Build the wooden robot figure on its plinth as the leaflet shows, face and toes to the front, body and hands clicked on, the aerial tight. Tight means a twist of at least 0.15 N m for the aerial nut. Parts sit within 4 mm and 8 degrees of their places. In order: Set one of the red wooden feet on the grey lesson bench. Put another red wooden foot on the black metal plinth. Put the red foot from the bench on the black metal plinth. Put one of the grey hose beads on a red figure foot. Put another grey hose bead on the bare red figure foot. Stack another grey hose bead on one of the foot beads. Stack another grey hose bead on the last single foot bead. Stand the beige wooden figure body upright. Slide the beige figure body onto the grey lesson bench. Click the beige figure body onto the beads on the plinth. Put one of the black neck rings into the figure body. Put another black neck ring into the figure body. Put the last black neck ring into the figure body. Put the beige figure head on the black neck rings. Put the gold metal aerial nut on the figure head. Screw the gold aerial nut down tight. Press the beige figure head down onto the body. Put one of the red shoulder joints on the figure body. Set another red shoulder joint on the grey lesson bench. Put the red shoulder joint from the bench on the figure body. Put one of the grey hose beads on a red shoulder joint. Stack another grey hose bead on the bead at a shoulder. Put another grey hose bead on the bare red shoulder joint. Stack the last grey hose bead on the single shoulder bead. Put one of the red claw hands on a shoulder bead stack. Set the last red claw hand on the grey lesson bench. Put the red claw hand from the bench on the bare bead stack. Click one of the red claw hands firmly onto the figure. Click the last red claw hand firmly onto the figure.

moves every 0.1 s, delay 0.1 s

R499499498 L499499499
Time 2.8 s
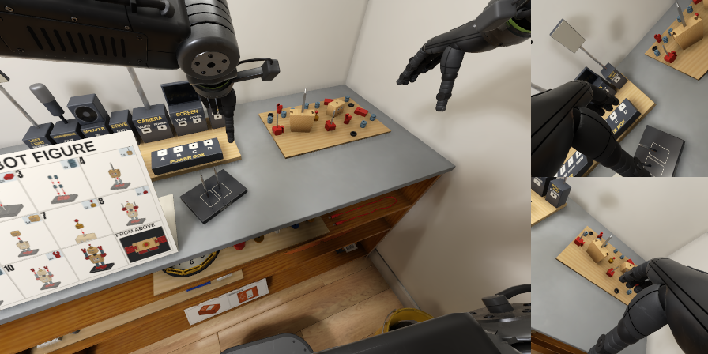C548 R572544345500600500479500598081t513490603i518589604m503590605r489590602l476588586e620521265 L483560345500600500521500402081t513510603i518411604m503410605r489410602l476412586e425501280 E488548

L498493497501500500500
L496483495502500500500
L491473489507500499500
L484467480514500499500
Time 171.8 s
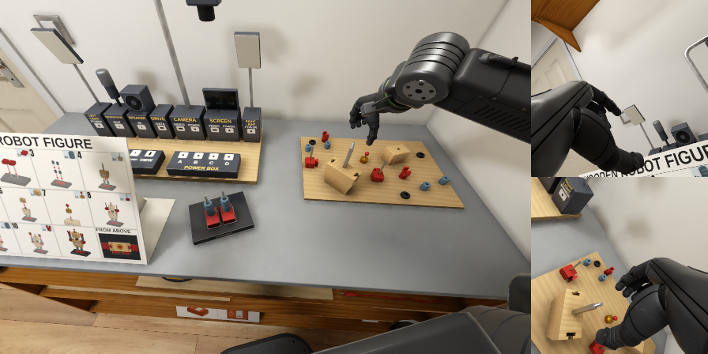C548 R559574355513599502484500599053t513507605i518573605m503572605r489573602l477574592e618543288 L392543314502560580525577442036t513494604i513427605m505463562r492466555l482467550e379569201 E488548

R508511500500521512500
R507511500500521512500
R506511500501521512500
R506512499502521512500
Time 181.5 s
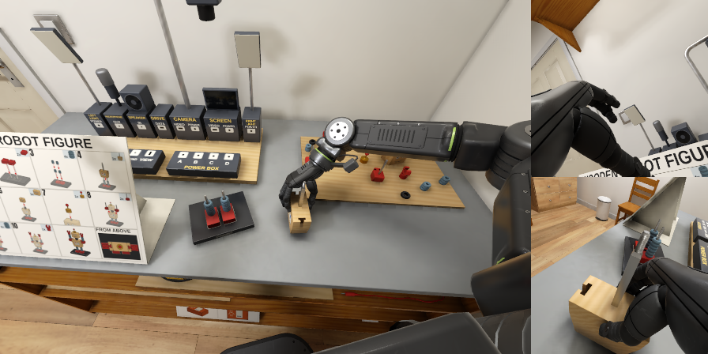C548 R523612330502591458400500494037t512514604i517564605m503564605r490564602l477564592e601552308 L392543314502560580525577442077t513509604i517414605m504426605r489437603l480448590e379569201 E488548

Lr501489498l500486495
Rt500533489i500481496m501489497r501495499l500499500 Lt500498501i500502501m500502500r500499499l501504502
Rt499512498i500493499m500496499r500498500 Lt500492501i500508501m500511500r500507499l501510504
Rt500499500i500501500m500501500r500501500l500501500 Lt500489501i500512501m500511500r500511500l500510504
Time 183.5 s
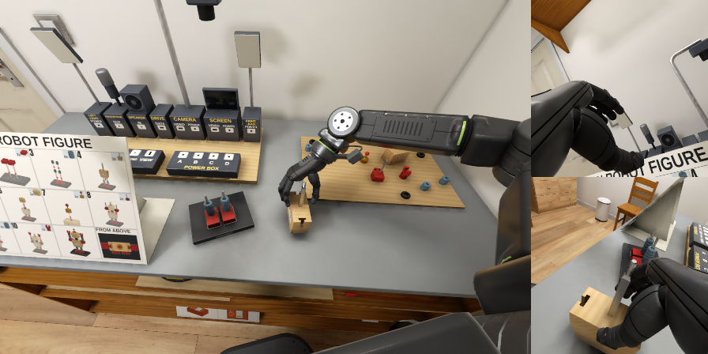C548 R523604329502591458400500495050t512508604i517571605m503570605r489571602l477573592e602549307 L400542315512563577520574436053t513494604i518428605m503428605r490427602l477426591e377566203 E488548

R507453501501516506500 L551516509490522498500
R513459503501520508500 L552517509490523498500
R519465505502522509500 L553517509490523499500
R525470507502523509500 L553517510490523499500
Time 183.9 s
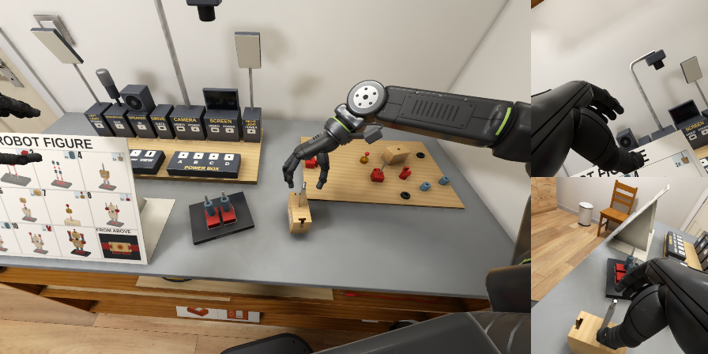C548 R525588330491591460401494510050t512508604i517570605m503570605r489571602l477573592e609544300 L417548318531570564505567425053t513494604i518428605m504428605r490427602l477426591e375558208 E488548

R530476510503523508500 L553517510490522500500
R533481511503523508500 L553517510490522500500
R535484512504523508500 L553517510490522501500e500462546
R535486512505523508500 L553517510490523501500
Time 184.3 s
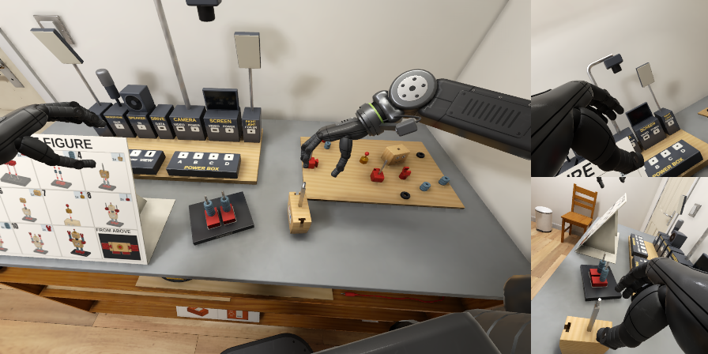C548 R533579334473591468408484535050t512508604i517570605m503570605r489571602l477573592e618546288 L434554321545576546485557419053t513494604i518428605m504428605r490427602l477426591e372548220 E488548

R536486512505523507500 L553517511490522502500
R536487511506523507500 L553517511491522503500
R535487511506523506500 L554517511491522503500
R534487511507523506500 L554517510491522504500
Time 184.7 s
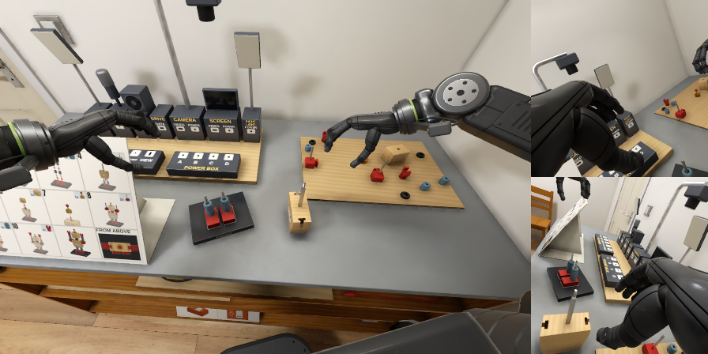C548 R544575338458589482422474557050t512508604i517570605m503570605r489571602l477573592e624550274 L452560324552582524463547420053t513494604i518428605m504428605r490427602l477426591e374536237 E488548

R534486511507523505500 L555517510492522504500
R534486510507522505500e506512468 L555518510492522505500e527499565
R534486510507523504500e505512470 L555518510492523505500e532503565
R533487510508523504500e503512472 L555517510492523506500e537505563
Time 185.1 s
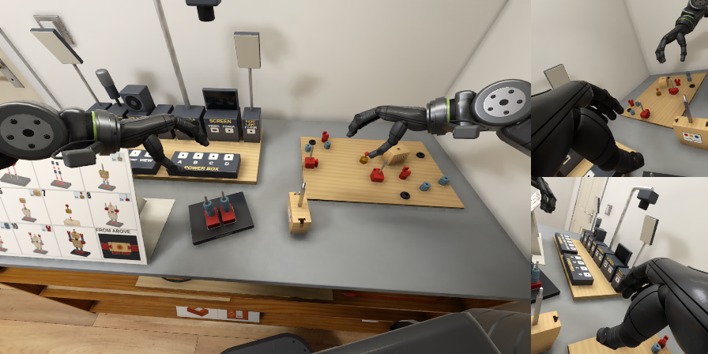C548 R555570343450587502441465573050t512508604i517570605m503570605r489571602l477573592e627553262 L470566327551586502442537428053t513494604i518428605m504428605r490427602l477426591e381533258 E488548

R533487511508523504500 L555517510493522506500e542508561
R532487511509523503500 L556517509494522506500e547509558
R532486511509523502500 L556518509494522507500
R532486510509523502500 L556518509495522508500
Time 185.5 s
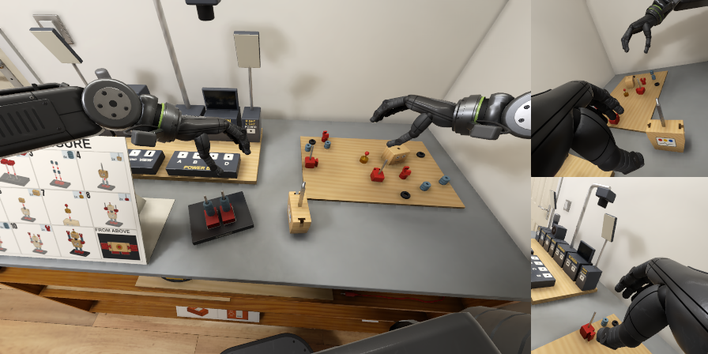C548 R566566347450583522463456582050t512508604i517570605m503570605r489571602l477573592e628556253 L488572330543588482422526443053t513494604i518428605m504428605r490427602l477426591e394535278 E488548

R532486510509523501500 L555518509495522508500
R531487510509523501500 L555519509496521508500e568514542
R530489511509523500500 L552524508496521508500e572515536
R529491510508522500500 L549529507497521509500e575521530
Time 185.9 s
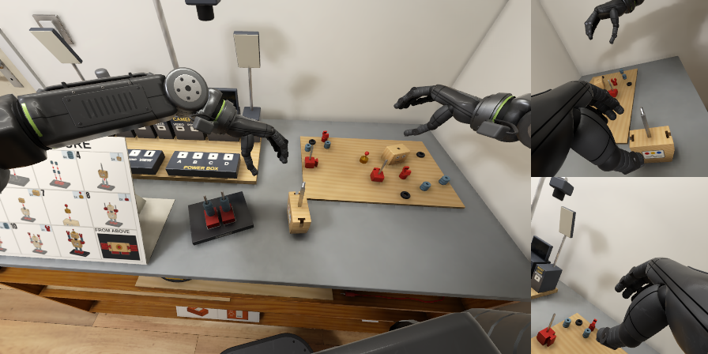C548 R577562352457580543486447584050t512508604i517570605m503570605r489571602l477573592e628556247 L506578333528590466408515463053t513494604i518428605m504428605r490427602l477426591e414539294 E488548

R523498508507518499500 L541537506498521509500e574529524
R517503505505513499500 L533542504498520509500e568532515
R509504503e500502498 L521541502499515507500e551531508
R503503500502503500500e500504500 L511535500e532528502
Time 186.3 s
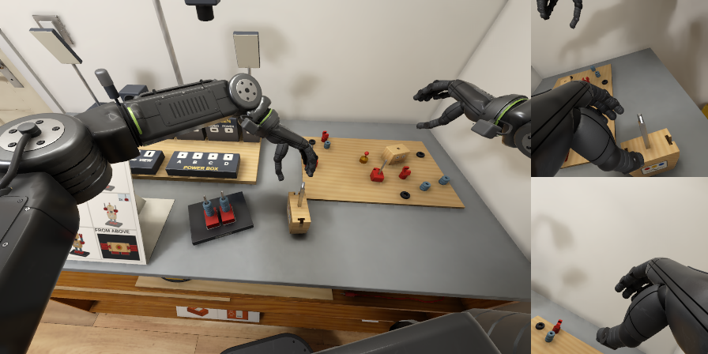C548 R586560355468576557504441580050t512508604i517570605m503570605r489571602l477573592e628557244 L520589335509590458401504487053t513494604i518428605m504428605r490427602l477426591e437547303 E488548

L503523499501504502500
hold
hold
hold
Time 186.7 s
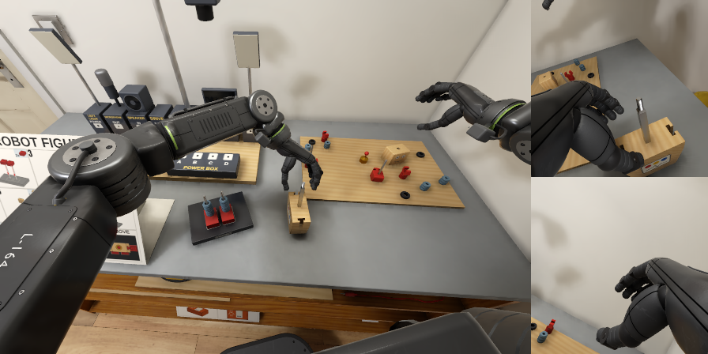C548 R587561356470575559506439579050t512508604i517570605m503570605r489571602l477573592e628559244 L523599335502590457400500495053t513494604i518428605m504428605r490427602l477426591e445555303 E488548

hold
L500506494
L500513489500501500500
L500520484500502500500
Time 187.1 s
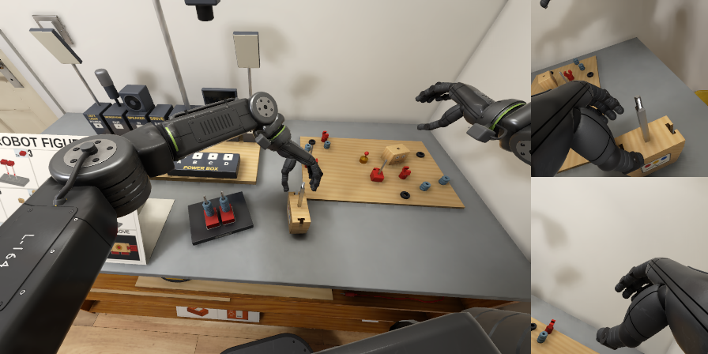C548 R587561356470575559506439579050t512508604i517570605m503570605r489571602l477573592e628559244 L523600335502591458400500495053t513494604i518428605m504428605r490427602l477426591e445555303 E488548

L500523483
L501522486500502500500
L500520490
L500517494e502516498
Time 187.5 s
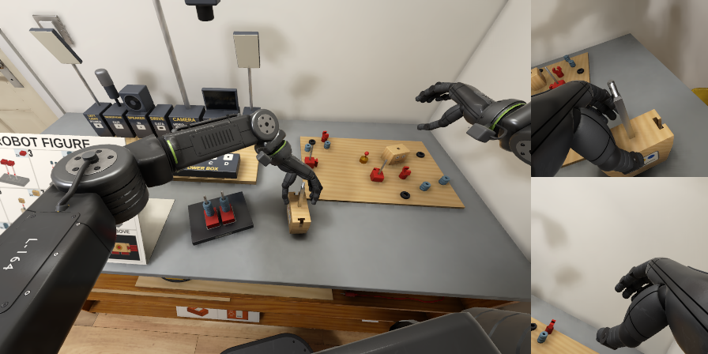C548 R587561356470575559506439579050t512508604i517570605m503570605r489571602l477573592e628559244 L523607330501590457400500497053t513494604i518428605m504428605r490427602l477426591e443559303 E488548

L499515497e504516499
L499510498
L499505499
hold
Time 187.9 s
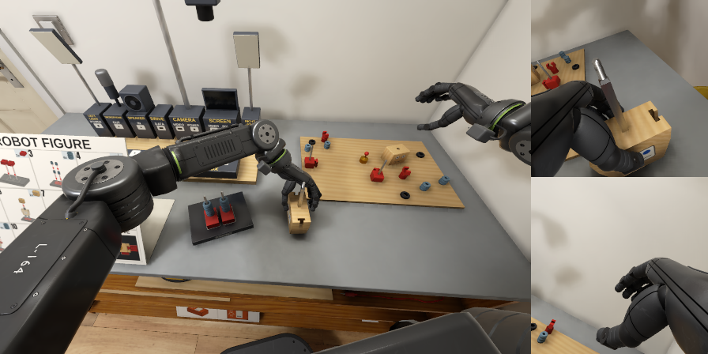C548 R587562356470575559506439579050t512508604i517570605m503570605r489571602l477573592e628559244 L523612329501590457400500498053t513494604i518428605m504428605r490427602l477426591e443564302 E488548

L499500499
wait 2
Lt500494500i500505500m500505500r500505500l500506500
hold
Li500505500m500505500r500505500l500506500
